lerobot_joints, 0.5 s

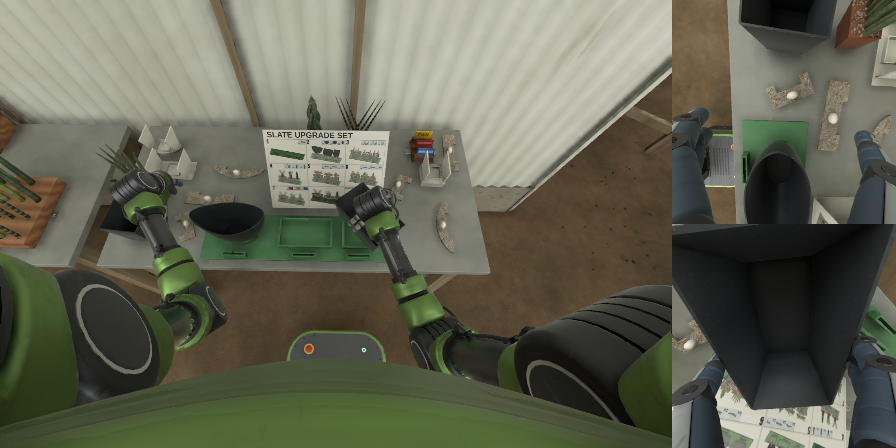R joints -21 1 95 -35 -72 -100, 529 -99 161, 19 16 -97, -64 77 1, 124, tips 0 -70 146, 12 71 147, -12 70 147. L joints 35 12 87 18 -61 134, 529 530 191, 0 22 -98, 100 -6 -1, 126, tips 0 86 139, 12 -84 140, -12 -84 141. Torso joints 813. Base. Camera 95 3 997, 43 1 -90, 2 -100 0
{"right_j1.pos": -21.0, "right_j2.pos": 0.6, "right_j3.pos": 95.4, "right_j4.pos": -34.8, "right_j5.pos": -72.4, "right_j6.pos": -99.6, "right_grip.pos": 98, "right_thumb_x.pos": 0.0, "right_thumb_y.pos": -70.4, "right_thumb_z.pos": 146.3, "right_index_x.pos": 11.5, "right_index_y.pos": 70.6, "right_index_z.pos": 146.8, "right_middle_x.pos": -11.5, "right_middle_y.pos": 70.5, "right_middle_z.pos": 147.1, "left_j1.pos": 35.1, "left_j2.pos": 11.9, "left_j3.pos": 86.8, "left_j4.pos": 17.7, "left_j5.pos": -61.1, "left_j6.pos": 133.7, "left_grip.pos": 100, "left_thumb_x.pos": 0.0, "left_thumb_y.pos": 85.8, "left_thumb_z.pos": 139.2, "left_index_x.pos": 11.5, "left_index_y.pos": -84.3, "left_index_z.pos": 140.5, "left_middle_x.pos": -11.5, "left_middle_y.pos": -84.1, "left_middle_z.pos": 140.5, "t1.pos": 812.9, "forward.pos": 0.0, "left.pos": 0.0, "turn_left.pos": 0.0}

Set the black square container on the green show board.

{"right_j1.pos": -33.2, "right_j2.pos": 7.9, "right_j3.pos": 86.9, "right_j4.pos": -23.6, "right_j5.pos": -59.4, "right_j6.pos": -120.9, "right_grip.pos": 86, "right_thumb_x.pos": 0.0, "right_thumb_y.pos": -47.0, "right_thumb_z.pos": 151.3, "right_index_x.pos": 11.5, "right_index_y.pos": 51.5, "right_index_z.pos": 151.6, "right_middle_x.pos": -11.5, "right_middle_y.pos": 50.6, "right_middle_z.pos": 151.9, "left_j1.pos": 45.2, "left_j2.pos": 23.2, "left_j3.pos": 66.8, "left_j4.pos": 22.4, "left_j5.pos": -47.4, "left_j6.pos": 110.2, "left_grip.pos": 100, "left_thumb_x.pos": 0.0, "left_thumb_y.pos": 86.2, "left_thumb_z.pos": 138.8, "left_index_x.pos": 11.5, "left_index_y.pos": -84.3, "left_index_z.pos": 140.4, "left_middle_x.pos": -11.5, "left_middle_y.pos": -84.2, "left_middle_z.pos": 140.5, "t1.pos": 812.9, "forward.pos": 0.0, "left.pos": 0.0, "turn_left.pos": 0.0}
